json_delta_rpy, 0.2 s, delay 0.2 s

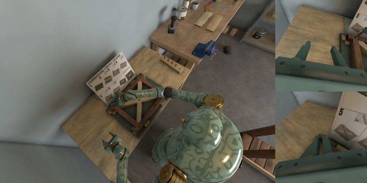R 680 102 965, 59 59 -55, 70 -71 0, 10. L 517 319 997, 82 0 -58, 1 -100 0, 60. Base. Camera 247 231 1912, 31 -32 -89, -79 -62 -5

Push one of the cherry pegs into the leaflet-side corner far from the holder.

{"right": {"position": {"x": -0.4, "y": 0.7, "z": -0.9}, "grip": 0.00}}
